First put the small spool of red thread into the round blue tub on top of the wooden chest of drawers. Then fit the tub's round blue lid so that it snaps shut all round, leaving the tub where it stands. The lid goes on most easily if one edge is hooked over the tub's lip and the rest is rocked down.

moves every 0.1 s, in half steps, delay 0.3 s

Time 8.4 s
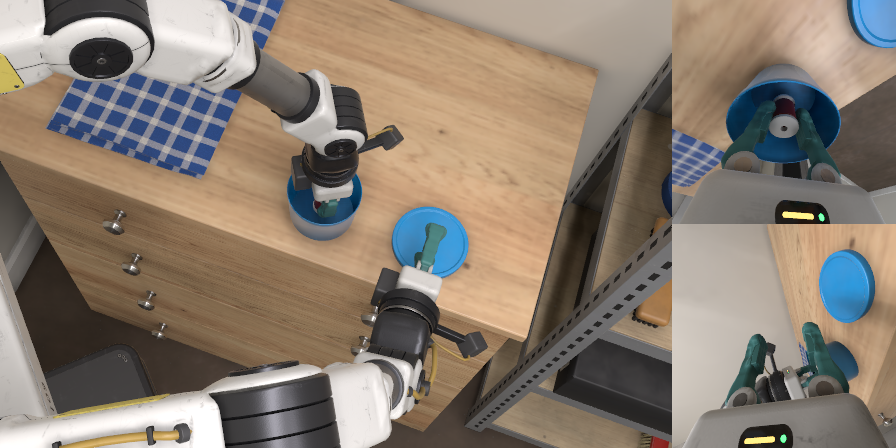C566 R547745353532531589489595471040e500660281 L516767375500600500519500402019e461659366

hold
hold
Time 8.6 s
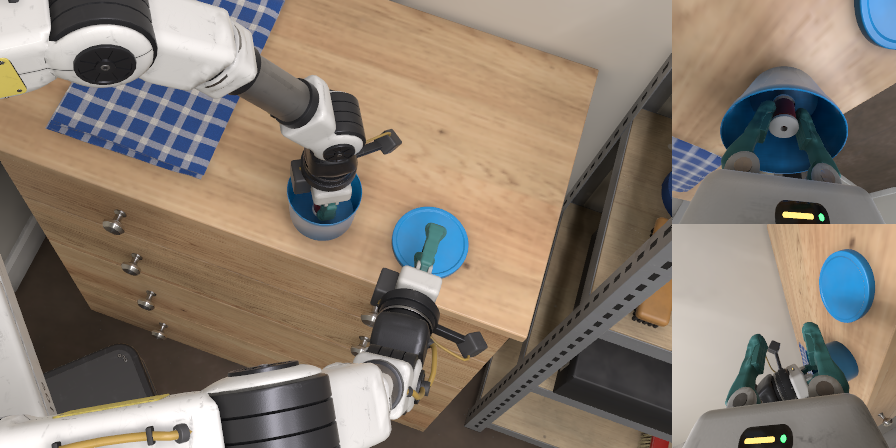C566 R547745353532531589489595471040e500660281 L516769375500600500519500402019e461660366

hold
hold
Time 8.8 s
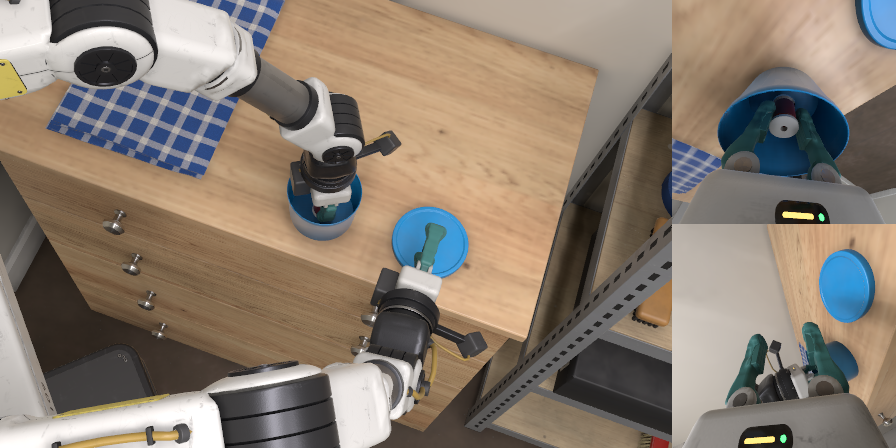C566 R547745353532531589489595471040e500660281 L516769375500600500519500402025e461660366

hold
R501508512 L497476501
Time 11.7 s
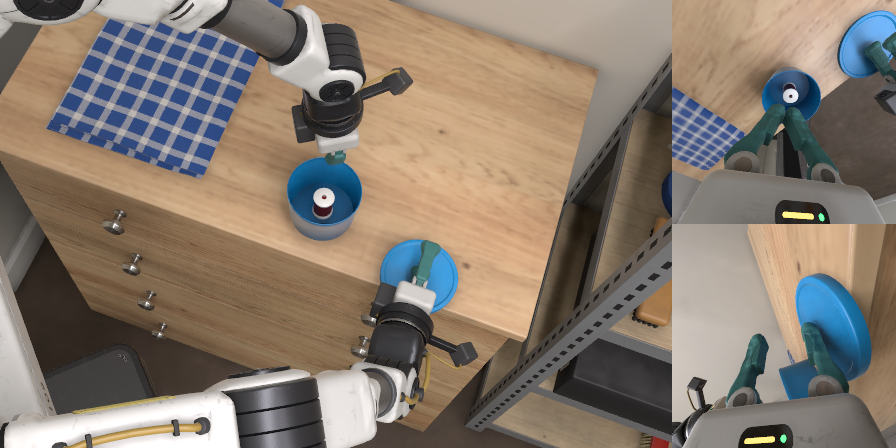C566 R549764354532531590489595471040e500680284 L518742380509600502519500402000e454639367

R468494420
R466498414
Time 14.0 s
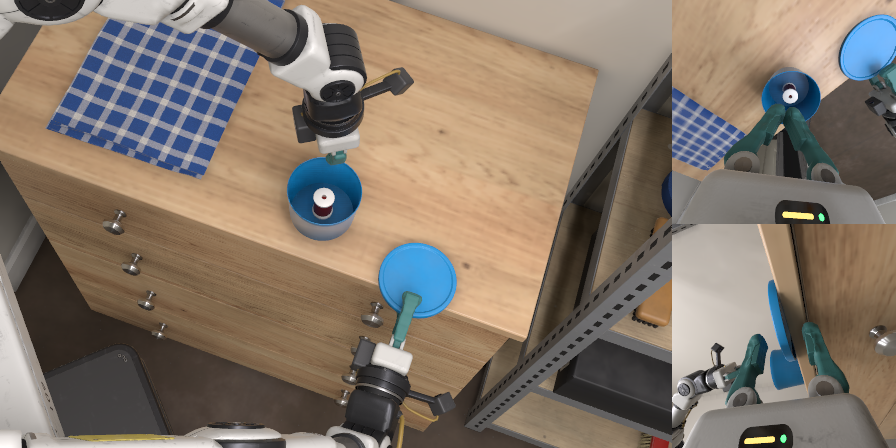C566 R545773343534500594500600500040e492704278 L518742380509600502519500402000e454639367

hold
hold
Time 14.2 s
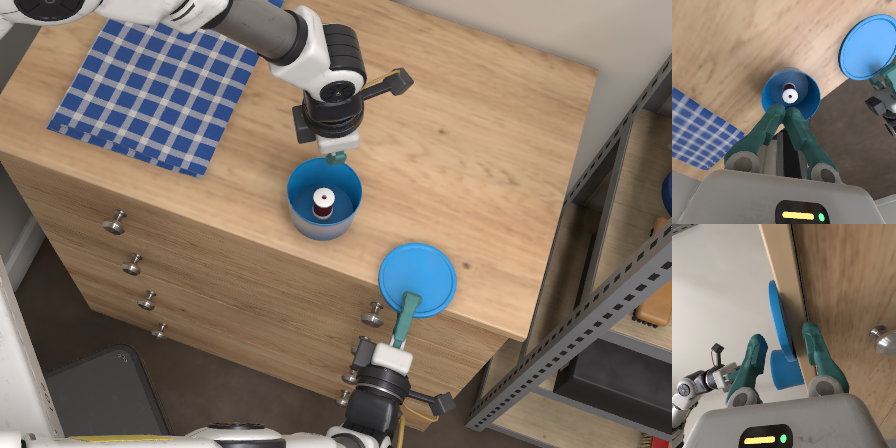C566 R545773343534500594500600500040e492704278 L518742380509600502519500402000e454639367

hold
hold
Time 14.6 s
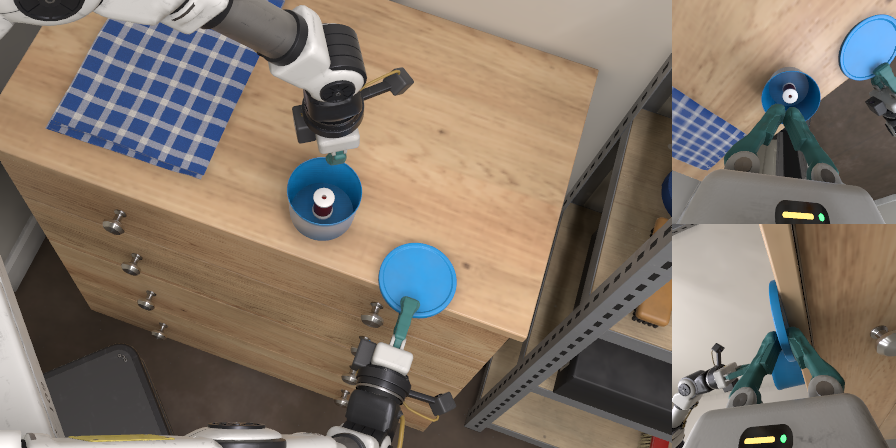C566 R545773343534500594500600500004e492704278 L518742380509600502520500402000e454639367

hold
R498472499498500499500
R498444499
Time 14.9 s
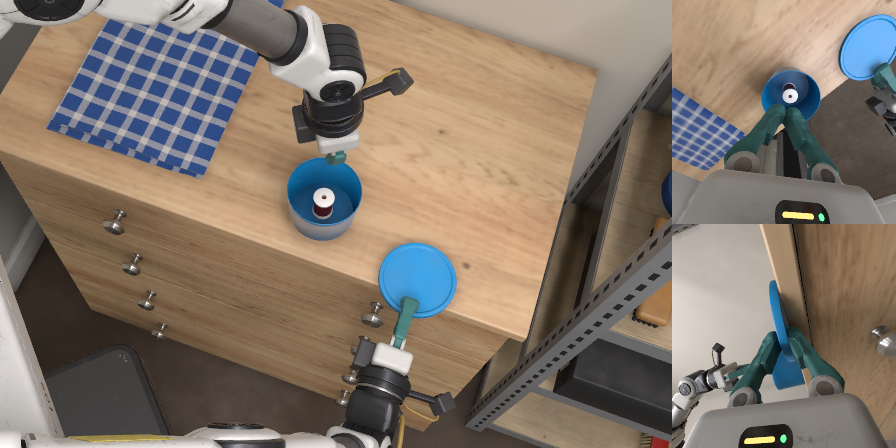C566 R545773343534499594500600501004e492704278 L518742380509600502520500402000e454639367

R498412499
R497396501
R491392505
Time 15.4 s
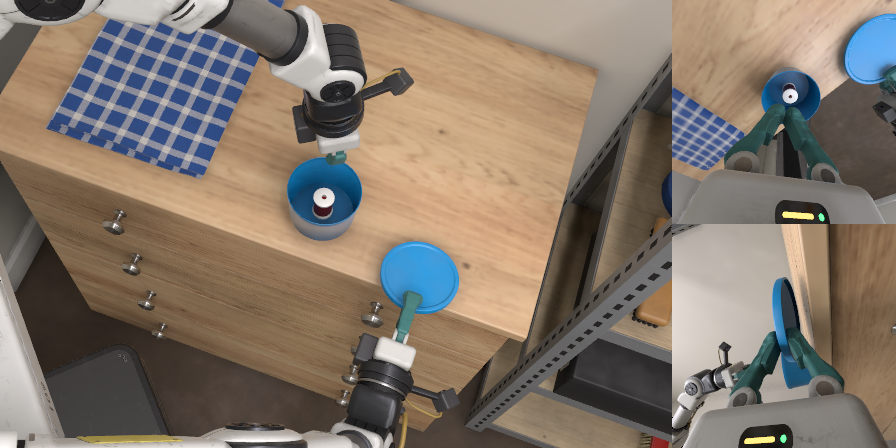C566 R545761343534501594500600499002e500686275 L518742380509600502520500402000e454639367

R434468538
R415490552
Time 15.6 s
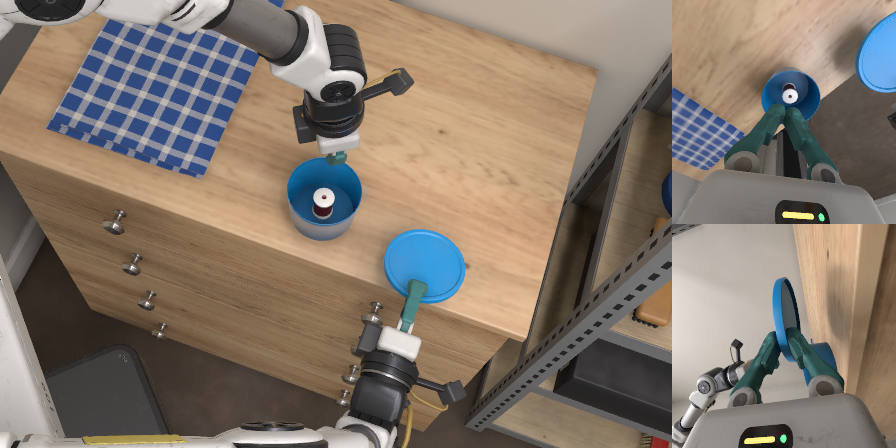C566 R544751343534501594500600499002e501677274 L518742380509600502519500402000e454639367

R404500557
R402502557
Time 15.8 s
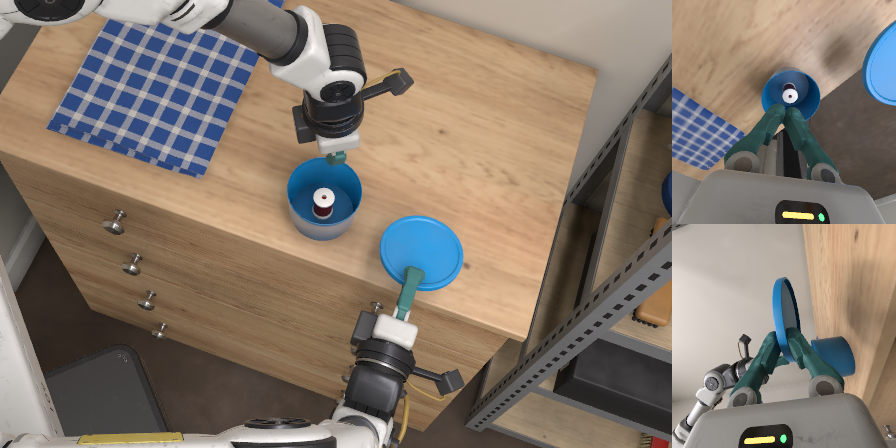C566 R540746346534501594500600499002e502673274 L518742380509600502520500402000e454639367

R403504555
R420502545
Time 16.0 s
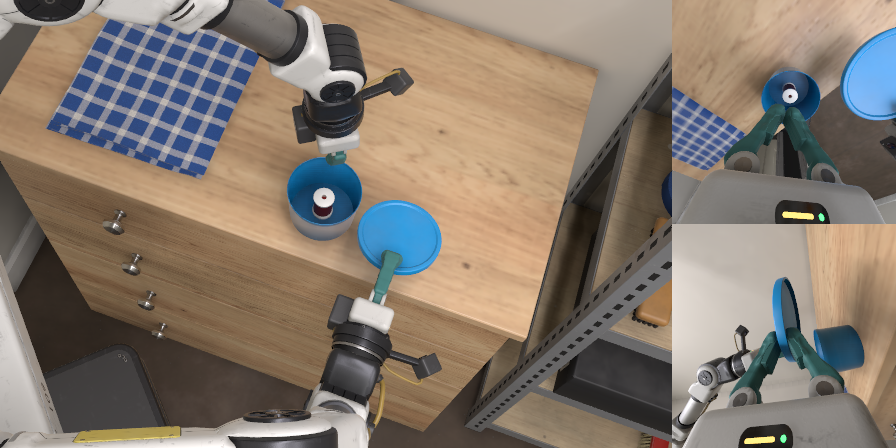C566 R531746351534500594500600500002e502672276 L518742380509600502520500402000e454639367

R440502535
R466500517
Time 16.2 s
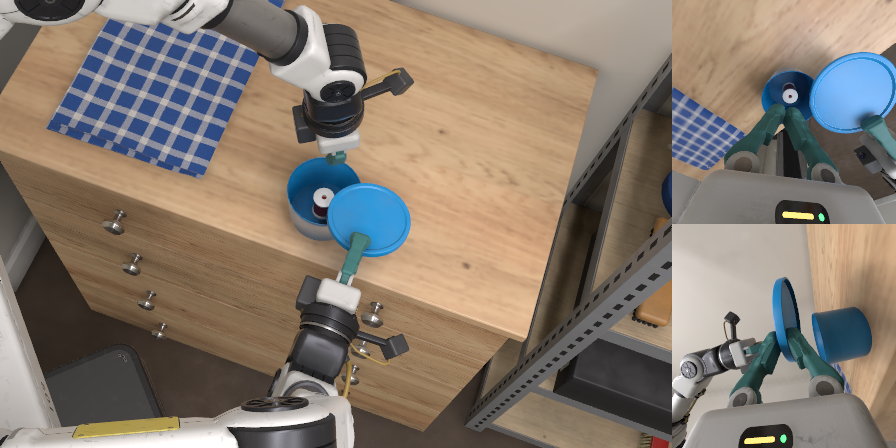C566 R522746357534500594500600500002e501673279 L518742380509600502520500402000e454639367

hold
hold
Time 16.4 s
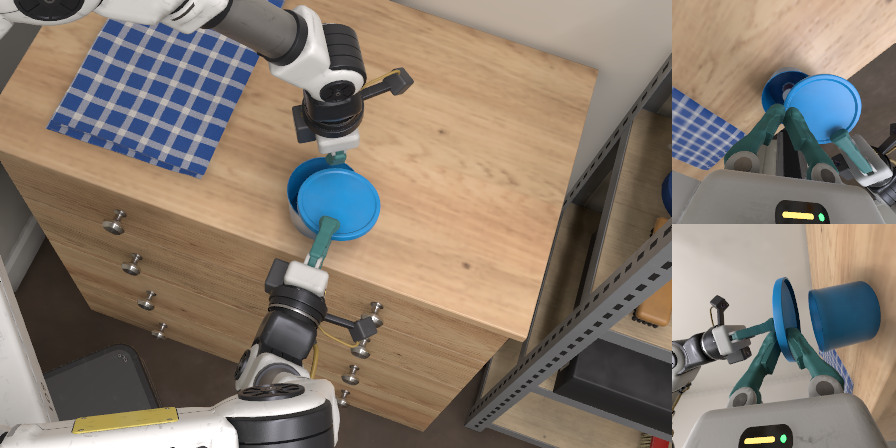C566 R514747361534500594500600500002e501675281 L518742380509600502520500402000e454639367

R500498500
hold
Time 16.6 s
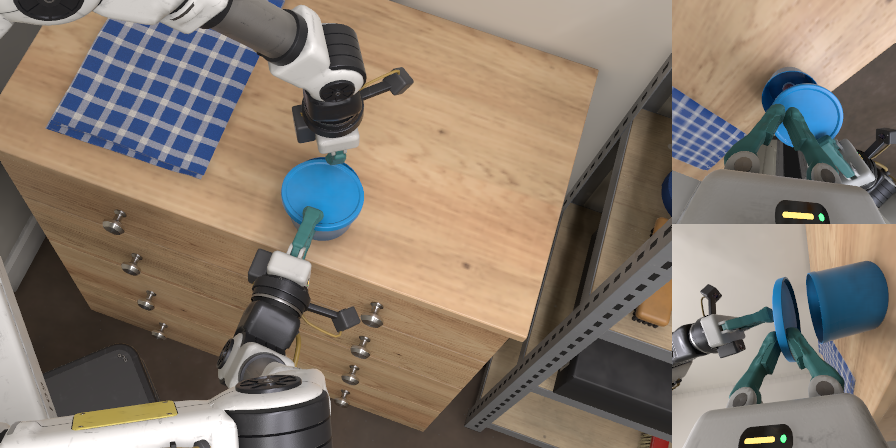C566 R511747363534500594500600500002e501675282 L518742380509600502519500402000e454639367

R497504501
R498516499
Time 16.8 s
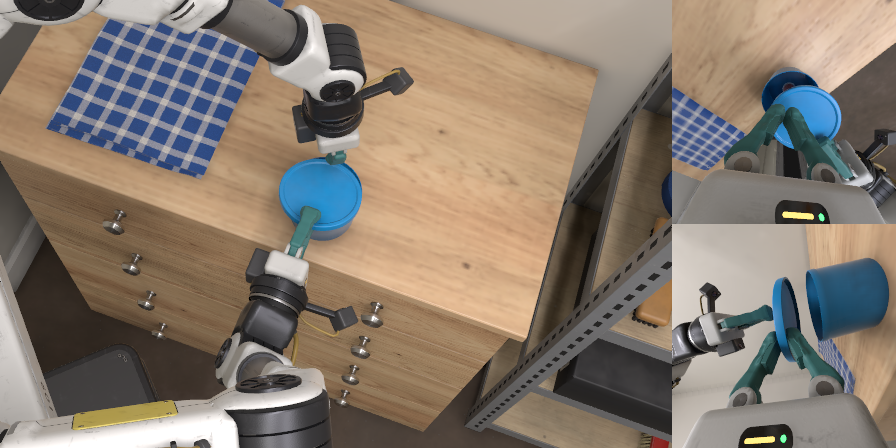C566 R512747363534500594500600500002e501675282 L518742380509600502519500402000e454639367

R498524499
R498528499
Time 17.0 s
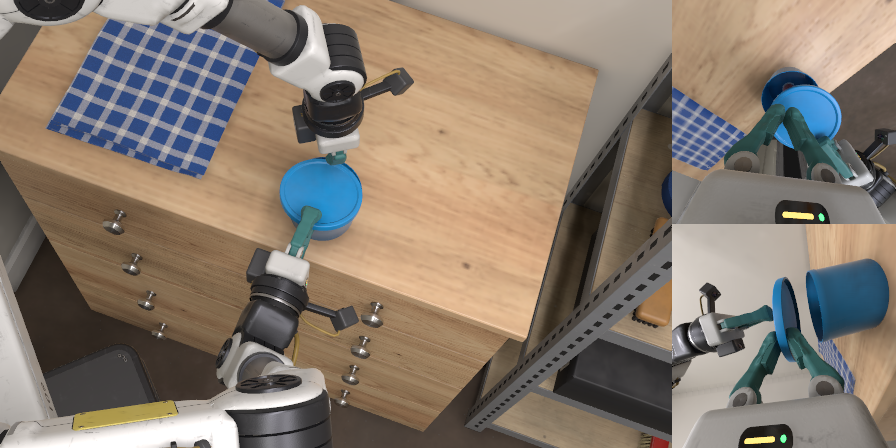C566 R512747363534500594500600500002e501675282 L518742380509600502520500402000e454639367

R498522499500500500510
R498516499500500500507
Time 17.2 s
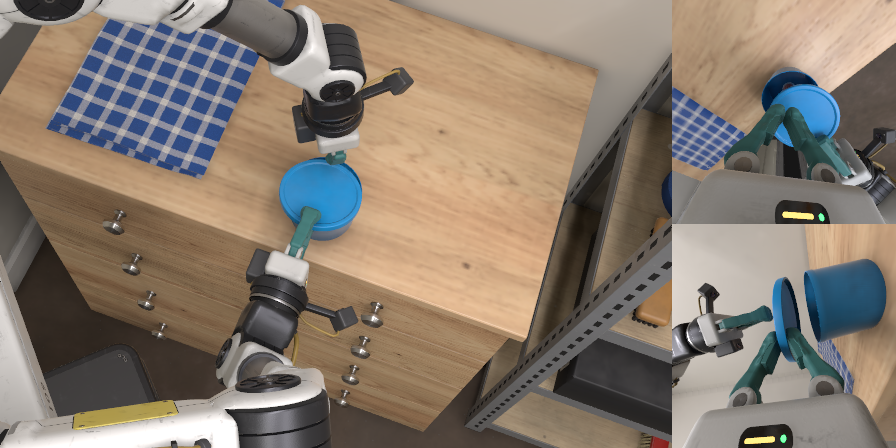C566 R512748363534500594500600500002e501676282 L518742380509600502520500402000e454639367

R498508499500500500516
R498506499
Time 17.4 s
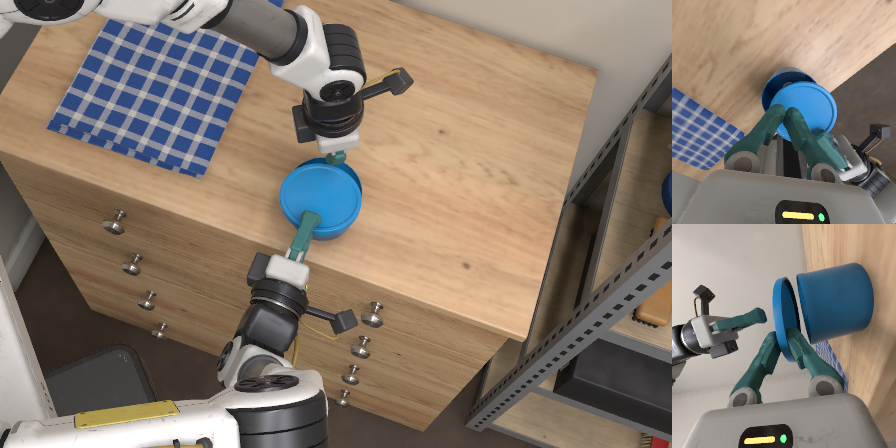C566 R512752363534500594500600500002e500680283 L518742380509600502520500402000e454639367

R497504501500500500540
R497500501500500500540
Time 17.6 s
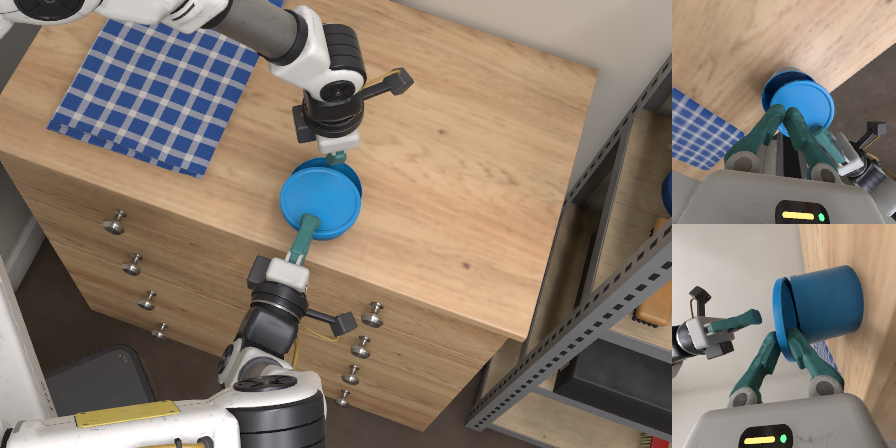C566 R512753363533500594500600500003e500681283 L518742380509600502520500402000e454639367

R498498499500500500526
hold
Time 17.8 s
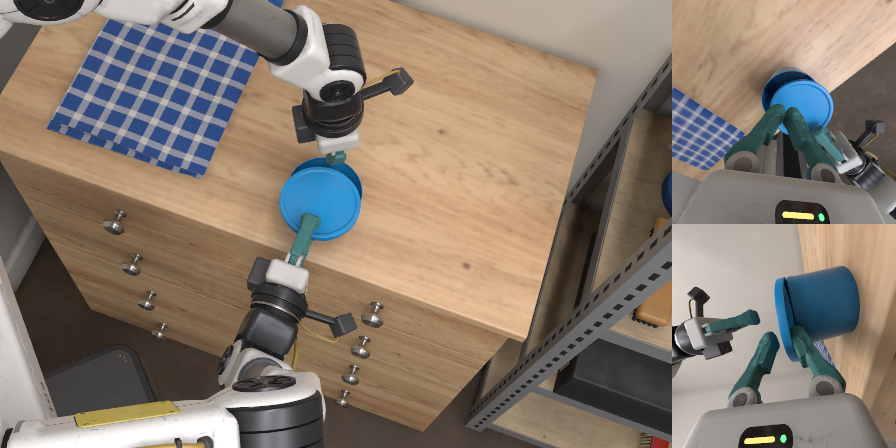C566 R512754363533500594500600500019e500682283 L518742380509600502520500402000e454639367

R495498491
R490498478
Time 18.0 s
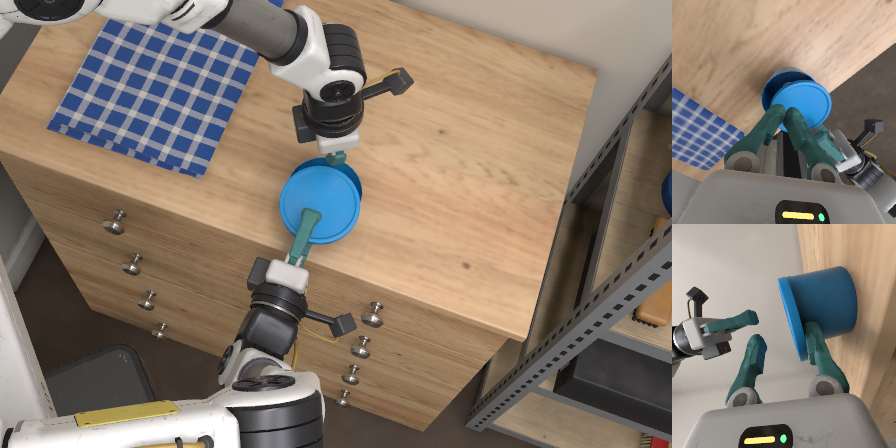C566 R512754363533500594500600500055e500682283 L518742380509600502520500402000e454639367

R485498465
R484498462
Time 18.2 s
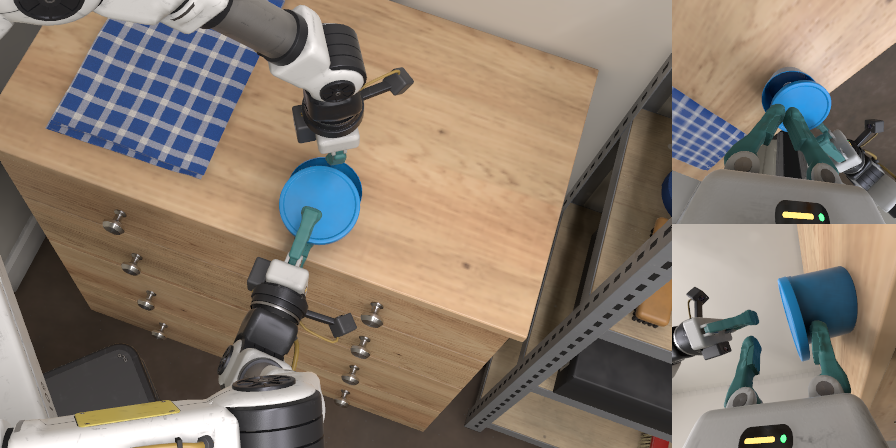C566 R512754363533500594500600500055e500682283 L518742380509600502520500402000e454639367

R487490470
R493474486
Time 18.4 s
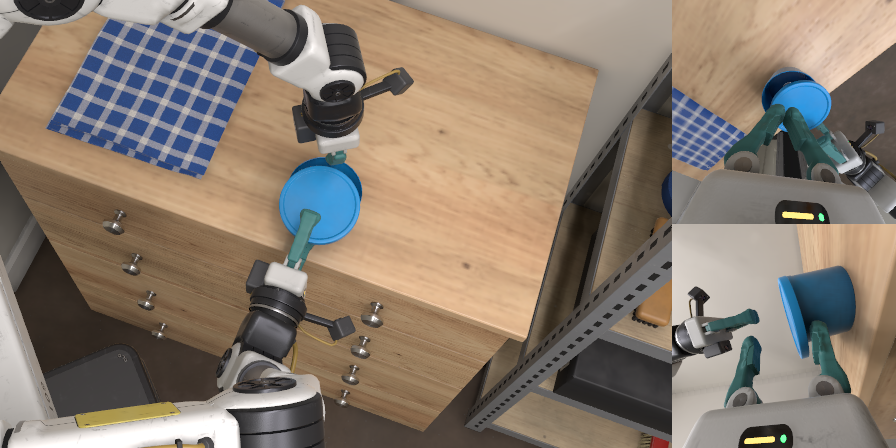C566 R511754360534500594500600500055e500681281 L518742380509600502519500402000e454639367

R499470502
R504478515
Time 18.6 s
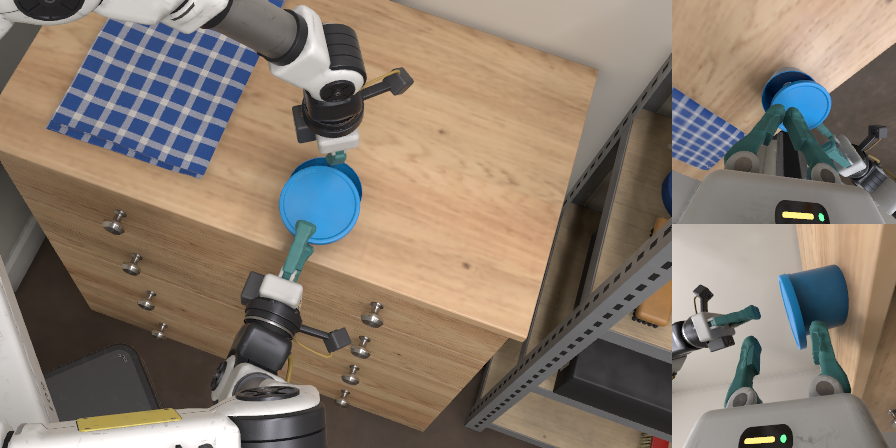C566 R509754356534500594500600500055e500680279 L518742380509600502520500402000e454639367

R507488523
R507492527
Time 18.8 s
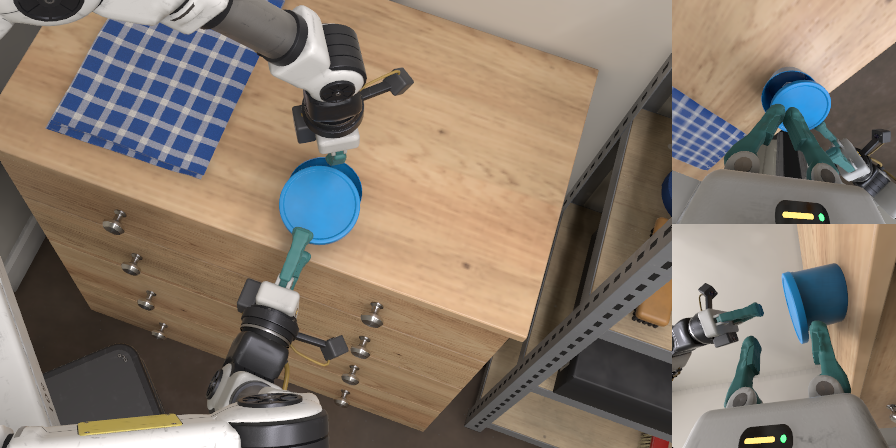C566 R509751355534500594500600500055e501677279 L518742380509600502520500402000e454639367

R505494527
R506496525
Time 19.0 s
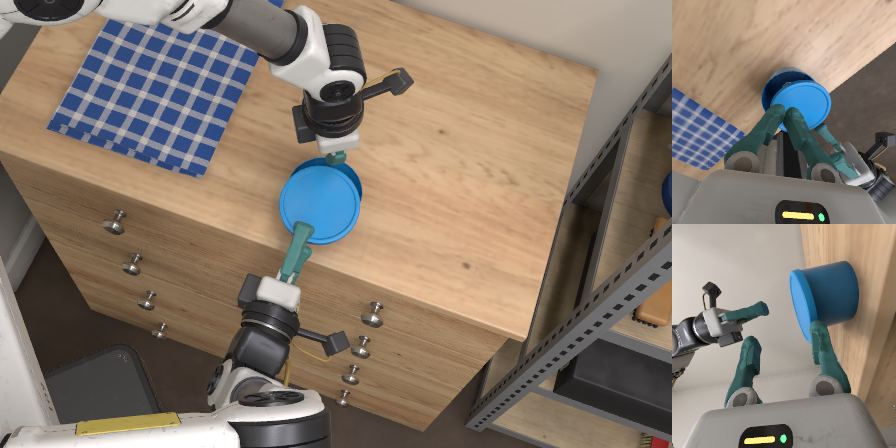C566 R510750357534500594500600500055e501677280 L518742380509600502520500402000e454639367

R505496518
R502496510
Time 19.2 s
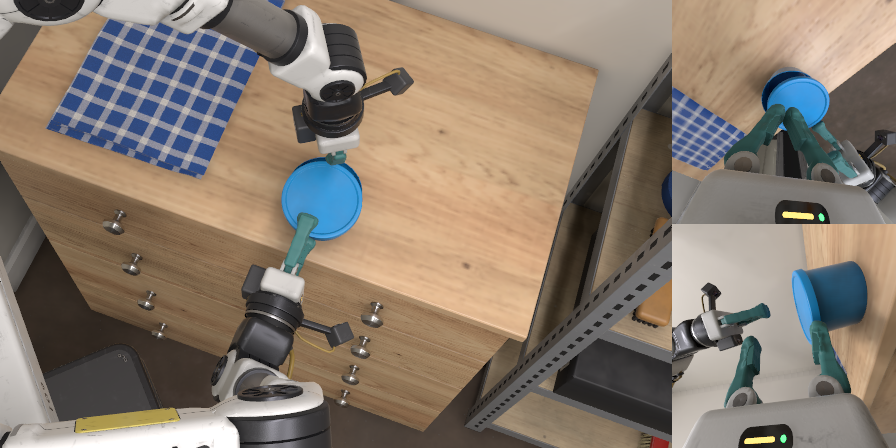C566 R511749360533500594500600500055e501677281 L518742380509600502520500402000e454639367

R495496491 L496506498
R486496467 L497518497
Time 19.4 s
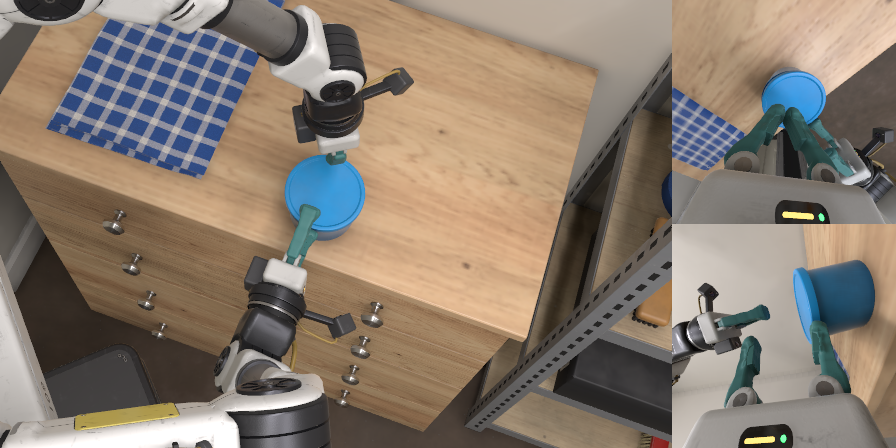C566 R512749362533500594500600500055e500677282 L518742380509600502520500402000e454639367

R478494442500500500511 L497534497
R471486423 L500544496
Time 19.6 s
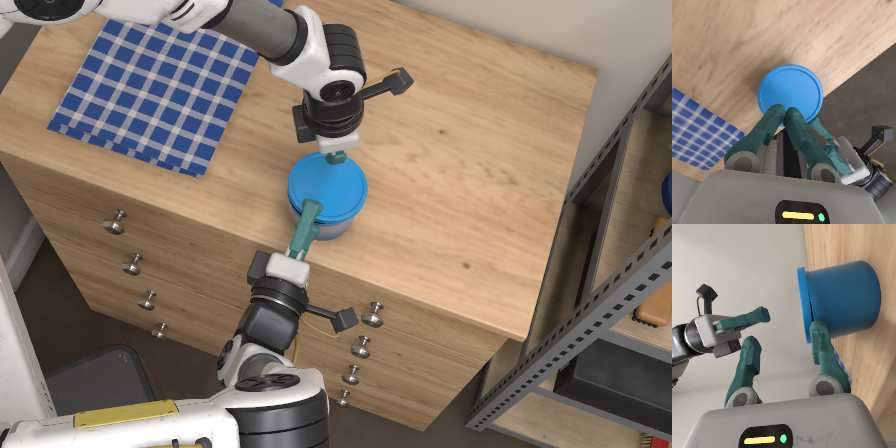C566 R512749363533500594500600500055e500677282 L518742380509600502520500402000e454639367

R471480423500500500517 L500544496
R476482436 L497536497
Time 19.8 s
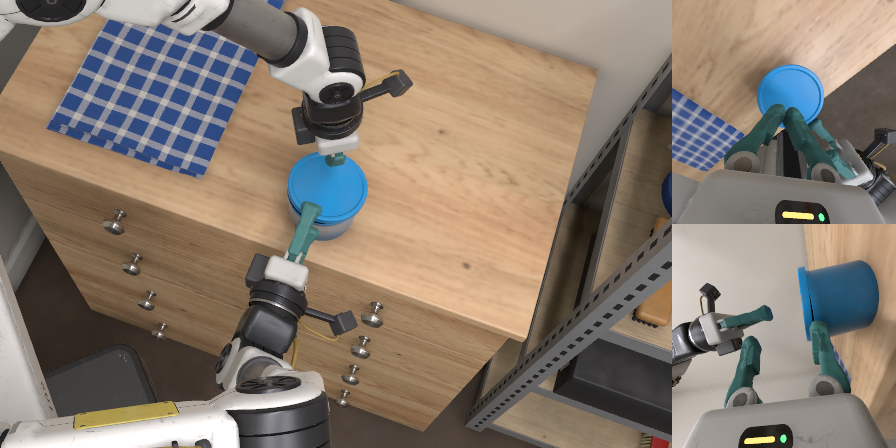C566 R511749361533500594500600500055e501676281 L518743380509600502520500402000e455640367

R483486459 L496522498
hold
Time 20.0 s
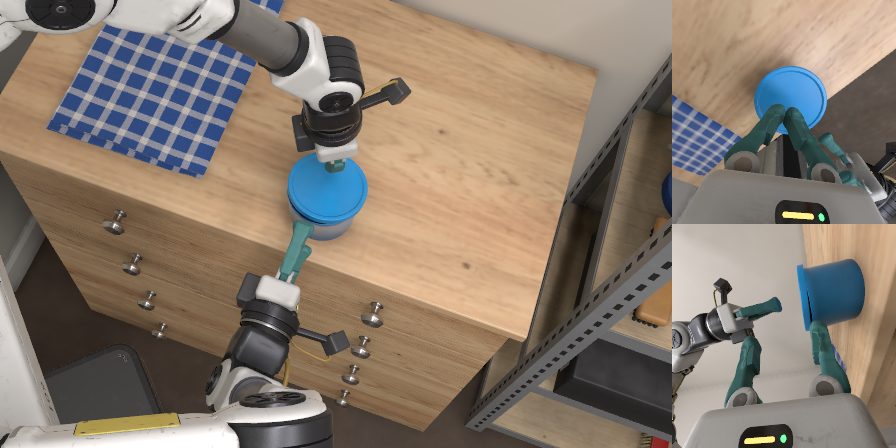C566 R508748353534500594500600500055e501674277 L518748380509600502520500402000e456643367

hold
hold
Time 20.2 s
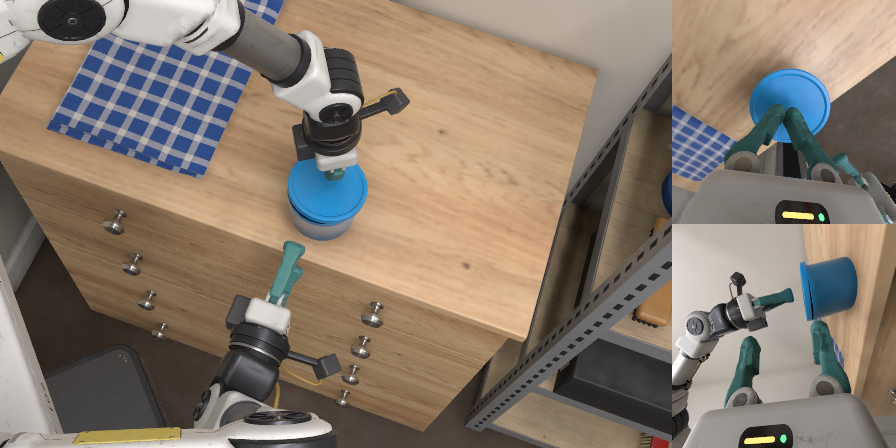C566 R506746345534501594500600499071e502671273 L518753379509600502520500402000e458647367

hold
hold
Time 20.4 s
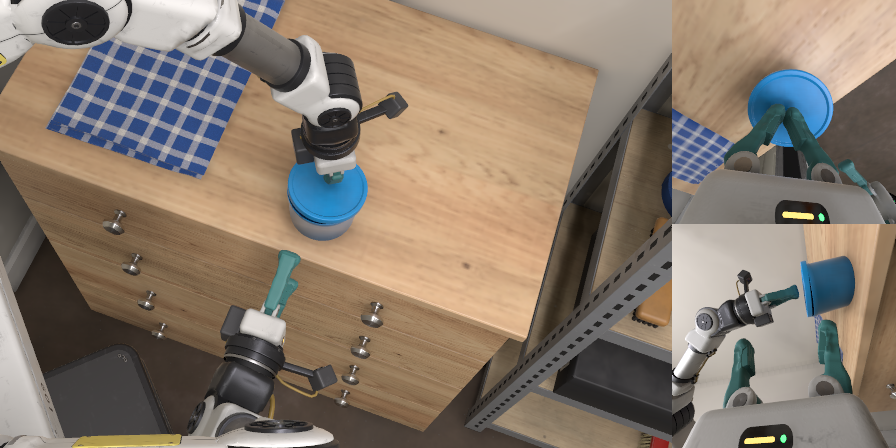C566 R505745344534500594500600500072e502671272 L518753379509600502520500402000e458647367

hold
L492500488
L488504479499498502500
L488510479
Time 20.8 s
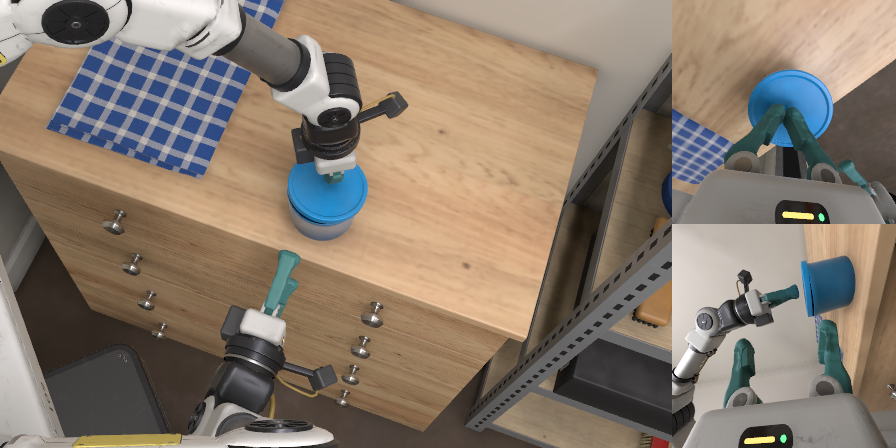C566 R505745344534500594500600500072e502671272 L518753379509600502519500402000e458647367

L492512488
L493512492
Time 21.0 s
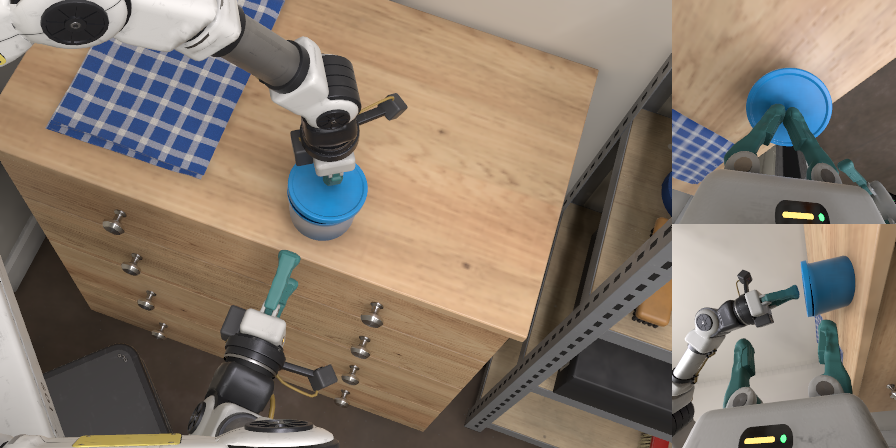C566 R505745344534500594500600500072e502671272 L518753378509600502519500402000e458647367

L492506494
L490504493
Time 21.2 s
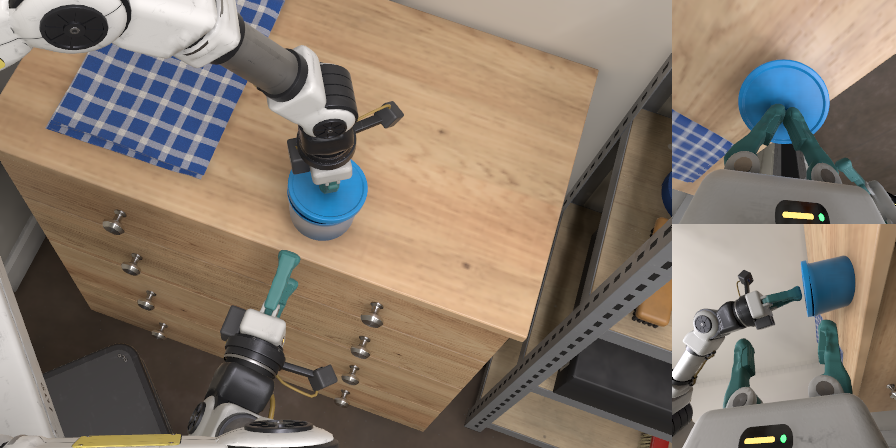C566 R505745344534500594500600500072e502671272 L517755376508600502520500402000e458647365

L490506493
L494506495
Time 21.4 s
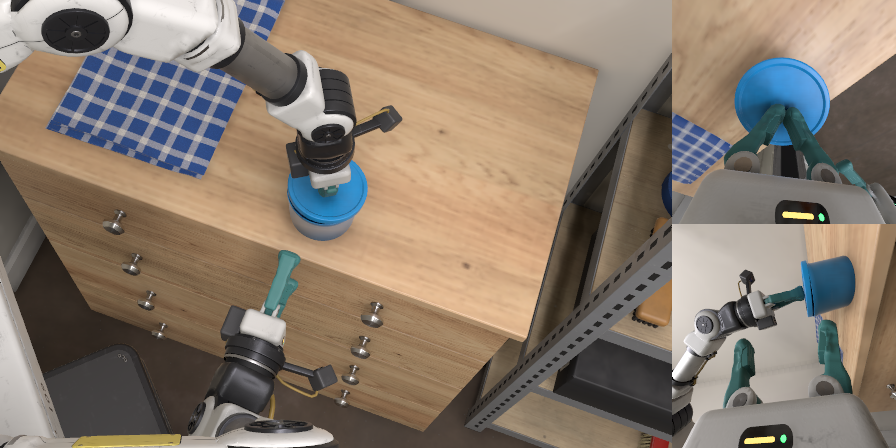C566 R505745344534500594500600500072e502671272 L516756375508600502520500402000e458647365

hold
hold
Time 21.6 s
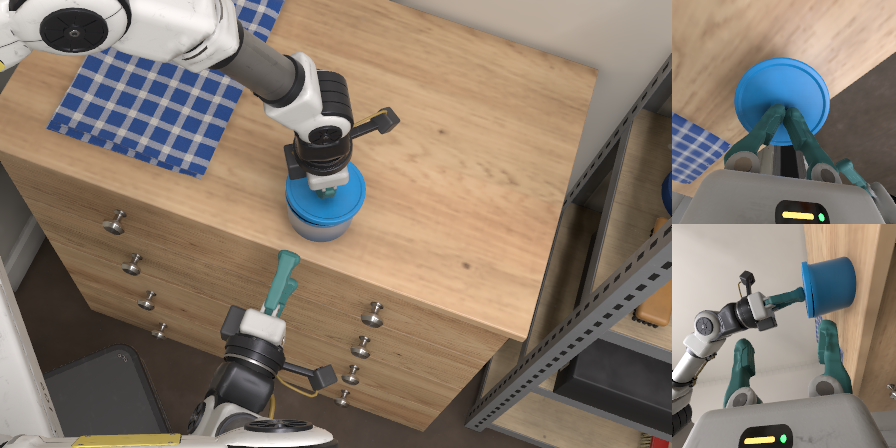C566 R505745344534500594500600500072e502671272 L516756375508600502520500402000e458646365

R496516518500500500460
R493534539501500498460
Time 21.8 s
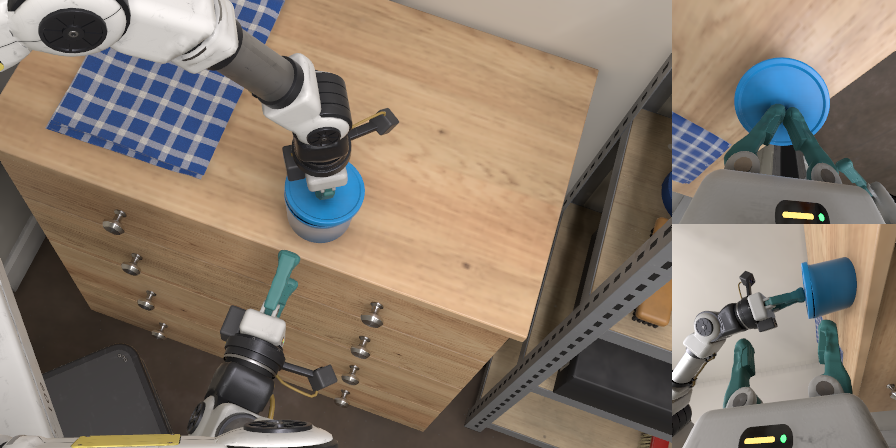C566 R505745344534500594500600500072e502671272 L516756375508600502520500402000e458646365

R490548555500500500460
R491554559
R490558561500502500460
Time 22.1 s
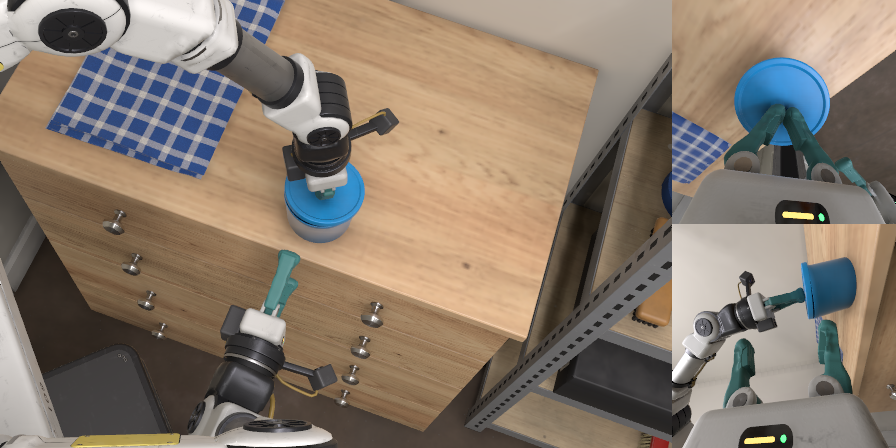C566 R505747346534500594500600500072e501675275 L516756375508600502520500402000e458647365

R491556559500500500466
R496544549
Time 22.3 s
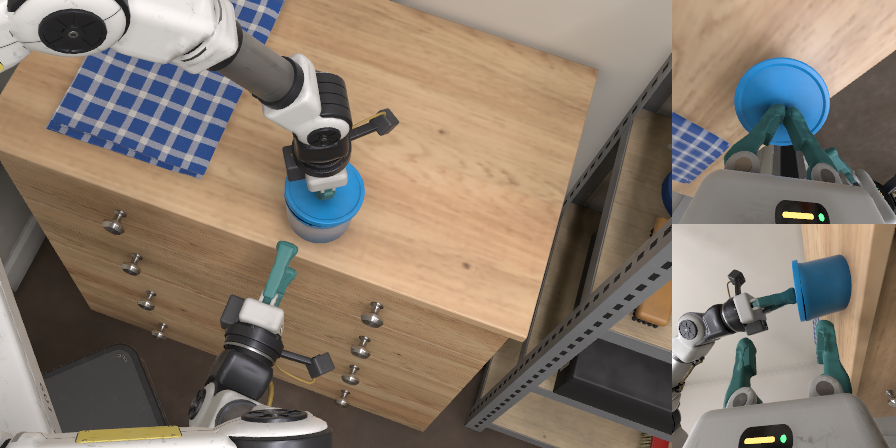C566 R504752352533500594500600500046e500681278 L516756375508600502520500402000e458646365

R502530538
R508516530
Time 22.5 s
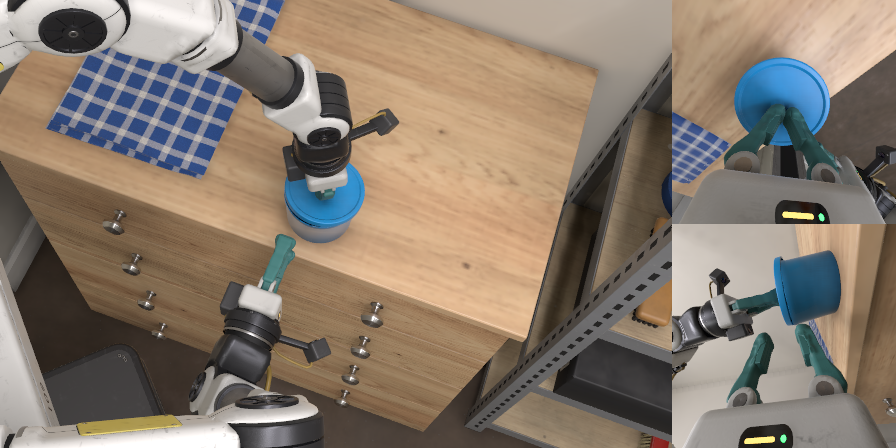C566 R504757357534499594500600501019e499684281 L516756375508600502520500402000e458646365

R512508523498502499500
R510502516
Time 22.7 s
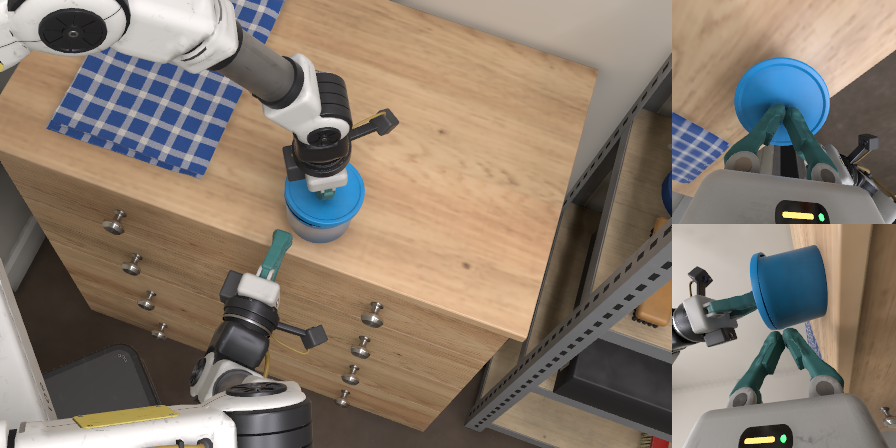C566 R503762363533499594500600501000e497691285 L516756375508600502520500402000e458646365

R508500510
R507498508
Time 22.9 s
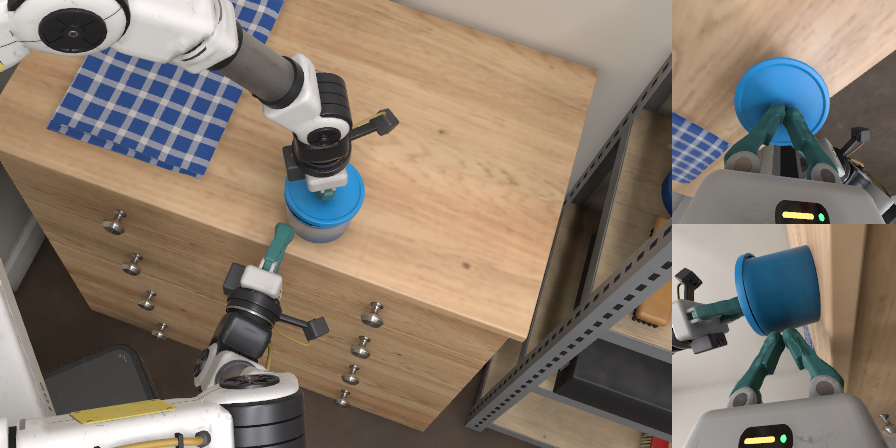C566 R504764366534499594500600501000e496692287 L516756375508600502520500402000e458646365

R509498509500500500500
R507498508
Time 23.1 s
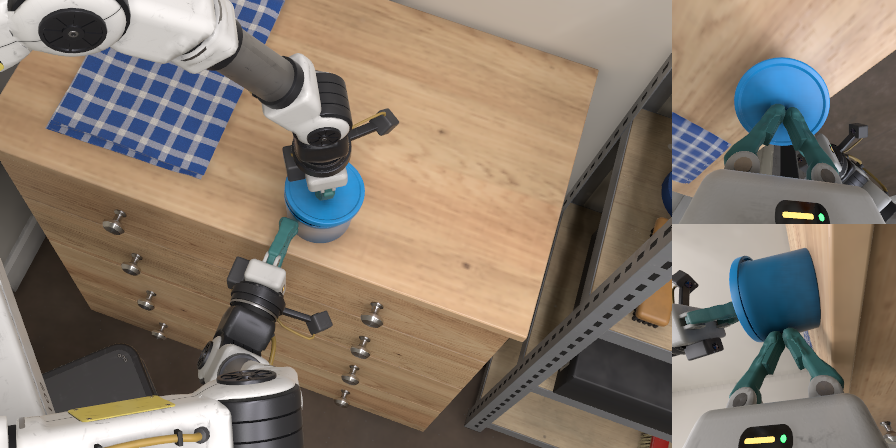C566 R505764367534499594500600500000e496692287 L516756375508600502520500402000e458647365

L495506498
hold
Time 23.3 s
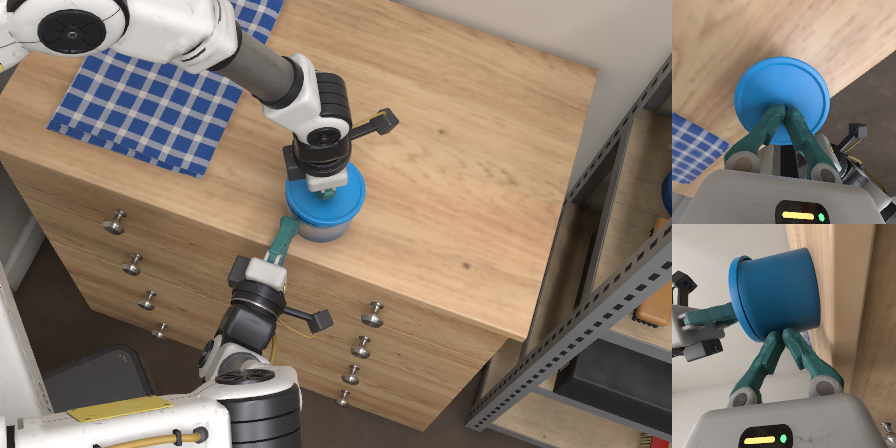C566 R506764367534500594500600500000e496692287 L516756375509600502520500402000e458647365

hold
R500498500 L503496508
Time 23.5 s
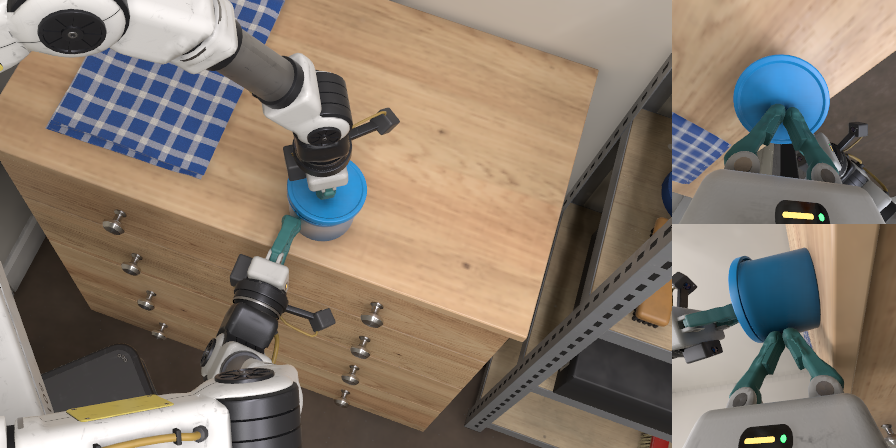C566 R506764368534499594500600500000e496693287 L516756375509600502520500402000e458647365

R498498499 L514488522
R496498498 L538488552
L553492572
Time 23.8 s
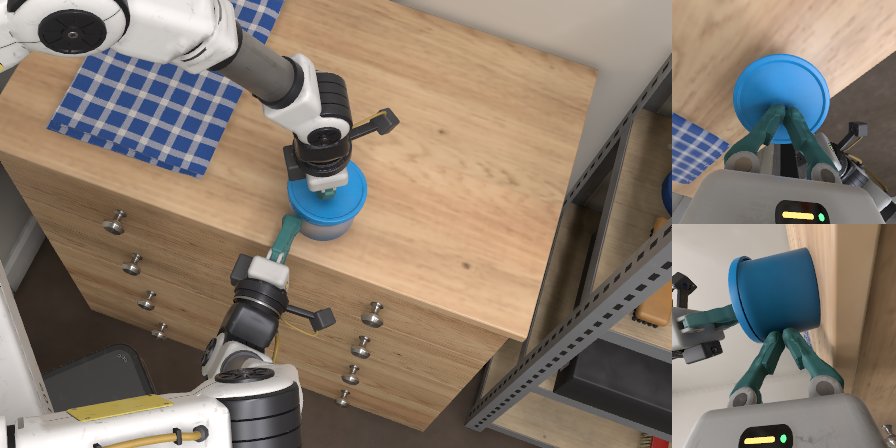C566 R506764368534499594500600501000e496693287 L516756375508600502520500402000e458647365

L550502573
L540508558
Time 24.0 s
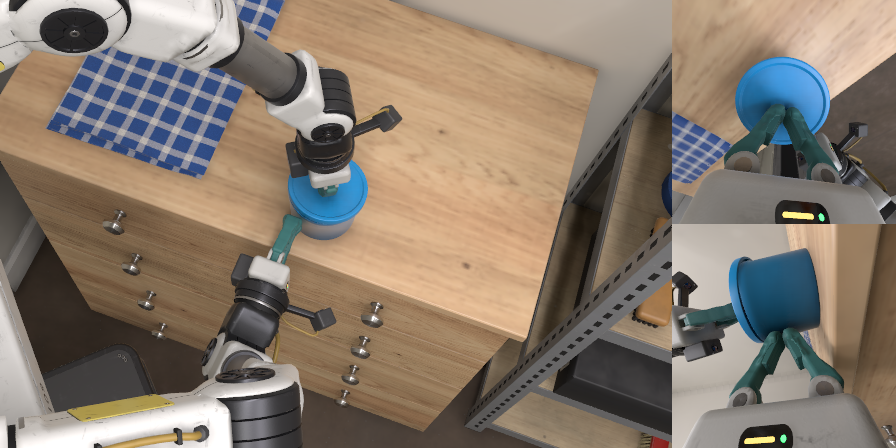C566 R506764368534500594500600500000e496692287 L518754378508600502520500402000e458649367

L523522532
L508532512
